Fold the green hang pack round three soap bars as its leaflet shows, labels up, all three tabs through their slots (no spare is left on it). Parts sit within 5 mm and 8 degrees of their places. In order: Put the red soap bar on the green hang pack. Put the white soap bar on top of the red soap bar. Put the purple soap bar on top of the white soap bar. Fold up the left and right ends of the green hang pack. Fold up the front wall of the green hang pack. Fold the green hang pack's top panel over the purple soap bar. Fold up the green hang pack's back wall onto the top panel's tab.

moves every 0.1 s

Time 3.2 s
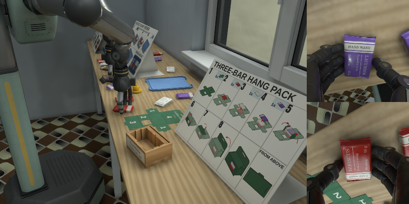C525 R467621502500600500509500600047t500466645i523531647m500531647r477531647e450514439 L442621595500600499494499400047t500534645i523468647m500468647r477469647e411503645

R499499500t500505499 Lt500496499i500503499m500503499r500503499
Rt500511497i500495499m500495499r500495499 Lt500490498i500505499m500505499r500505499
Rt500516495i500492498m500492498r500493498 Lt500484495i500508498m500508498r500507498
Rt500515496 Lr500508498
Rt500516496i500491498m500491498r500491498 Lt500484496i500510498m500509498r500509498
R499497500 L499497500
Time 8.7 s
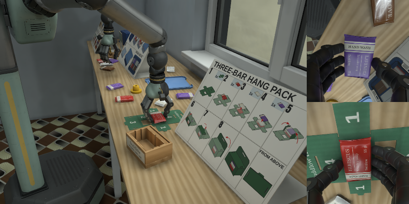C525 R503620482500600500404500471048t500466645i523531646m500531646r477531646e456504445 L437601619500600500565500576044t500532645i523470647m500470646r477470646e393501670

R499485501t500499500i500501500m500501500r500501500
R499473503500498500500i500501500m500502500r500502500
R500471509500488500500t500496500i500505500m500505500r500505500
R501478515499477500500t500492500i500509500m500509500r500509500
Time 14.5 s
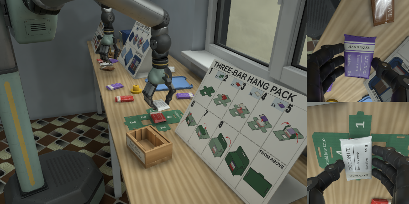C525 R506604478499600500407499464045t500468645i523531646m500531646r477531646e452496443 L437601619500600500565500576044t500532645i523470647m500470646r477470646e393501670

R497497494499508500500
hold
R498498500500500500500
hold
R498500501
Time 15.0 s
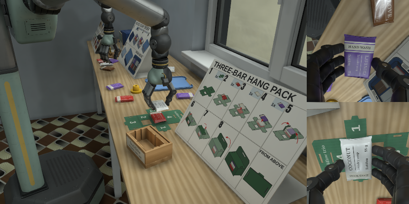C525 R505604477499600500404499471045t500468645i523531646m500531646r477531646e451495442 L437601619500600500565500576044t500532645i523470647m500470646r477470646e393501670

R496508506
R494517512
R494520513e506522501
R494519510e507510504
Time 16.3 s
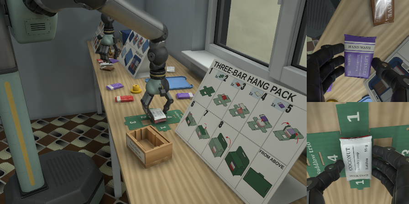C525 R503616483499600500404499471045t500468645i523531646m500531646r477531646e455503444 L437601619500600500565500576044t500532645i523470647m500470646r477470646e393501670

hold
R498501501t500499500i500501500m500501500r500501500
R497505503i500501500m500501500r500501500
R497507505t500497500i500503500m500503500r500503500
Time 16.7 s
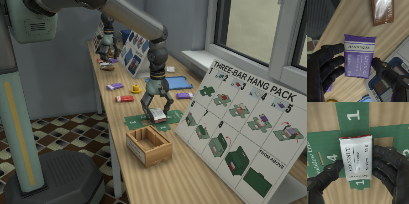C525 R503617484499600500404499471049t500466645i523533647m500533646r477533646e456503445 L437601619500600500565500576044t500532645i523470647m500470646r477470646e393501670

R497508505t500493500i500506500m500506500r500506500
R497507504t500490500i500509500m500509500r500510500
R497504502t500488500i500511500m500511500r500511500
R497501503t500489500i500509500m500509500r500510500
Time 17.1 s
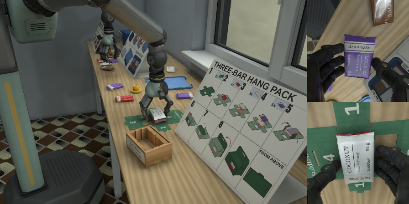C525 R503620485499600500404499470064t500459645i523541647m500541646r477540646e458502447 L437601619500600500565500576044t500532645i523470647m500470646r477470646e393501670

R496501506t500489500m500508500r500508500
R495501511t500492500m500506500r500507500
R493501514t500494500m500505500r500505500
R492500516
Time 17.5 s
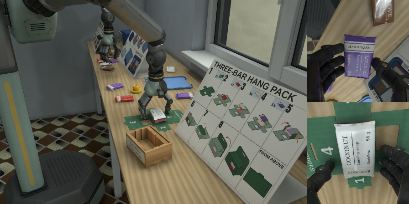C525 R501621490499600499405499470081t500449645i523547647m500548646r477548646e461500450 L437601619500600500565500576044t500532645i523470647m500470646r477470646e393501670

R493500517
R494500515t500499500r500502501
R495499511
R496496506t500501500m500500501r500501501
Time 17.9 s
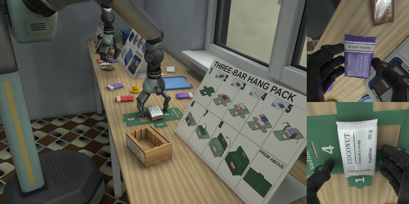C525 R499621496499600499405499470083t500448645i523547647m500549646r477549647e463499454 L437601619500600500565500576044t500532645i523470647m500470646r477470646e393501670

R497491503t500505500i500498500m500498500r500498500
R498481501t500510500i500496500m500494500r500494500
R496474501500502499500t500516500i500493500m500492500r500491500
R486474501500510501500t500499500i500501500m500499500r500499500
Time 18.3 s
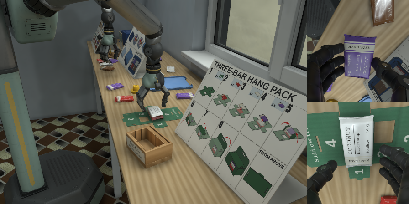C525 R499614496499600500404499471070t500456645i523544647m500545647r477545647e460498450 L437601619500600500565500576044t500532645i523470647m500470646r477470646e393501670

R476479500501518503500m500502500e481518478
R475487500501519503500e481527478
R478495499500516502500m500502500e483535484
R480499500500513502500e486543487
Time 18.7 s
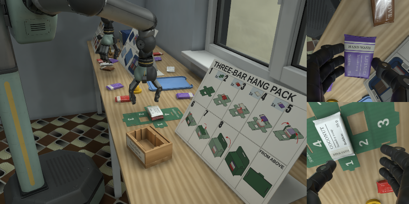C525 R490608496496600501400496497076t500452645i523546647m500546647r477546647e452510441 L437601619500600500565500576044t500532645i523470647m500470646r477470646e393501670

R480499500500513503500e485541490
R479499497500514503500e487521492
R480498497500514502500e490503493
R479497499500515502500e493493494
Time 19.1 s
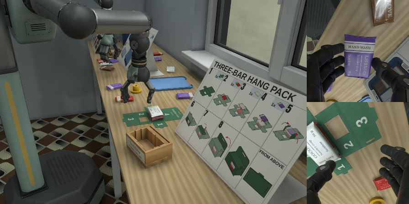C525 R482608496493600503402493517077t500452645i523546647m500546647r477546647e445523437 L437601619500600500565500576044t500532645i523470647m500470646r477470646e393501670

R479498500500516502500e492495494
R479498500500515502500e491498494
R475498499501520503500e485500491
R467498499501525504500e480502489
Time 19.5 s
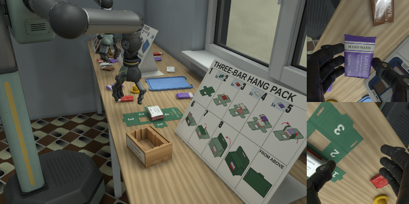C525 R473608496491599506410489541077t500451645i523546647m500546647r477546647e439522433 L437601619500600500565500576044t500532645i523470647m500470646r477470646e393501670

R468498499501524504500e479505490
R476498499501518503500e484503493
R487499500500510501500
hold
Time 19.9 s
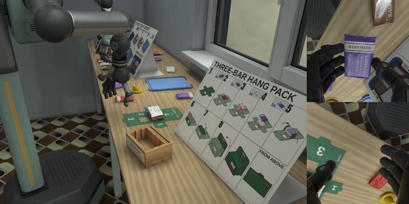C525 R462607496489599509425486564077t500451645i523546647m500547647r477546647e431523430 L436601619500600500565500576044t500532645i523470647m500470646r477470646e393501670

R499499501
hold
hold
B499495495
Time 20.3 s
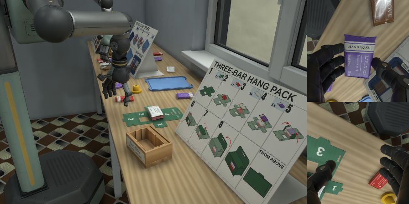C525 R462608496489599509425486564077t500451645i523546647m500547647r477546647e432524430 L437601619500600500565500576044t500532645i523470647m500470646r477470646e393501670

B497482484
B493468472
B490456462
B489451457
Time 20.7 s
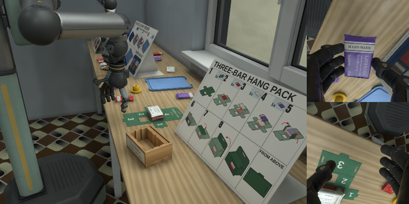C525 R462607477490599509430486570077t500451645i523546647m500547647r477546647e426524412 L446601602500600499570500571044t500532645i523470647m500470646r477470646e406501655

B490453459
B492461466
B494474477
B498488488
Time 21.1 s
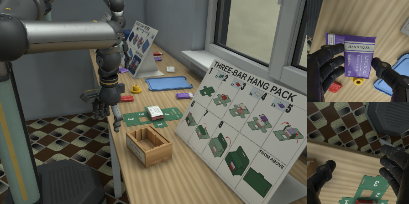C525 R460608447491599512437485576077t500451645i523546647m500547647r477546647e418523389 L457601573500600501577500563044t500532645i523470647m500470646r477470646e422501633

B503492488
B510483476
B516469460
B522457446
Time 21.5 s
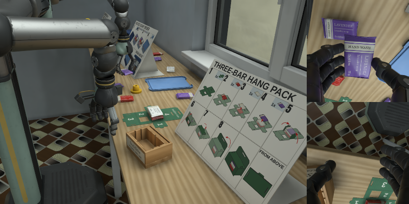C525 R460606438492599510443487581077t500451645i523546647m500547647r477546647e415523379 L466601564501600499582500558044t500532645i523470647m500470646r477470646e437501622

B524449438
B525446433
B525448434
B522454440
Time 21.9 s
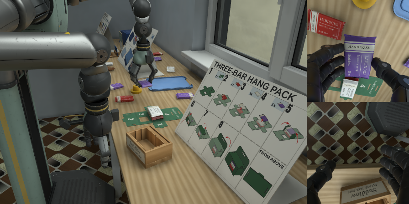C525 R461608400494599513460485590077t500451645i523546647m500547647r477546647e404524354 L491601522500600500591500541044t500532645i523470647m500470646r477470646e473501588

R497497503500500500500 B518461450
R498498502 B513473465
B508485481
hold
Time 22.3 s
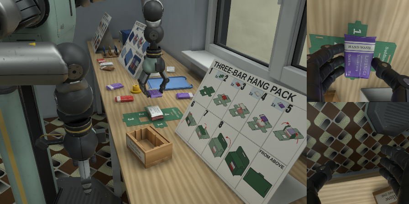C525 R457608379495599515470485594077t500451645i523546647m500547647r477546647e395524340 L500601498500600501595500530044t500532645i523470647m500470646r477470646e490501565

hold
hold
hold
hold
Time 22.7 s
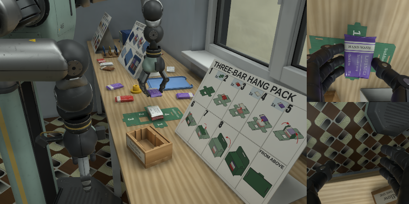C525 R456607381496599514470486594077t500451645i523546647m500547647r477546647e395524341 L500601500500600500595500530044t500532645i523470647m500470646r477470646e490501565

hold
hold
hold
R510495505500500492500e493510503 L500504495
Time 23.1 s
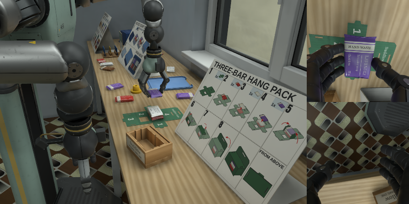C525 R456608380495599514470485594077t500451645i523546647m500547647r477546647e395524340 L500601499500600500595500530044t500532645i523470647m500470646r477470646e490501565

R524491508500500484500e485519506 L501510488
R536486512501500476500e476522509 L500512485
R546483515501500469500e470525513 L501511485
R551482518500501465500e466544522 L500512486
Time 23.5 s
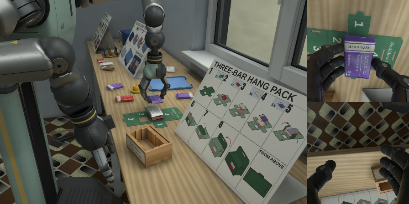C525 R472603385528595515467495594077t500451645i523546647m500547647r477546647e386533344 L501606493500600500595500530044t500532645i523470647m500470646r477470646e492504559

R552481519500501464500e466564535 L500511488
R551482519501500465500e470570546 L500510492
R549484517501500467500 L500509496500501500500
R537488512500500475500 L500508499
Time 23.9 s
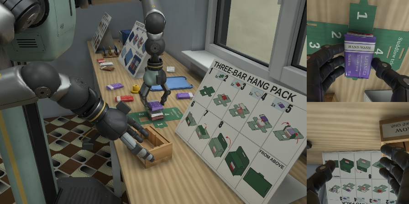C525 R495595392570570515468511594077t500451645i523547647m500547647r477546647e374559361 L501611489500600500595500530044t500532645i523470647m500470646r477470646e493508554

R524491508500500483500 L500507501
R512495505500500490500 L499504501
hold
hold
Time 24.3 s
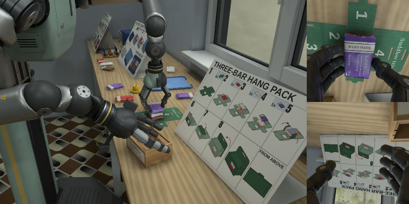C525 R503592394580557515471516594077t500451645i523546647m500547647r477546647e372568370 L501613489500600500596500529044t500532645i523470647m500470646r477470646e493509553

hold
hold
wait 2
R500500501
hold
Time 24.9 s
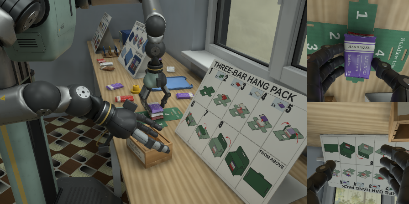C525 R503593394581557515471516594077t500451645i523547647m500547647r477546647e371568370 L501613489500600500596500529044t500532645i523470647m500470646r477470646e493509553

hold
hold
R500499515501500503500 L499500501t500493499i500505499m500505499r500504499
R502499529501500506500 Lt500499500i500501500m500501500r500501500
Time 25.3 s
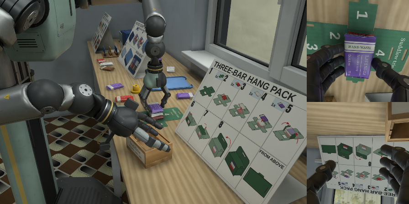C525 R503593398579559516470514594077t500451645i523547647m500547647r477546647e373568369 L501613489500600500596500529045t500533645i523470647m500470646r477470646e493509553

R504499538500500509500 Lt500501500i500499500m500499500r500499500
R504500543500500510500 Lr500499500
R504500543500500510500 L500498501t500500499i500499500m500499500r500499500
R503499536500500508500e568474470 L499493501t500501500i500499500m500498500r500499500
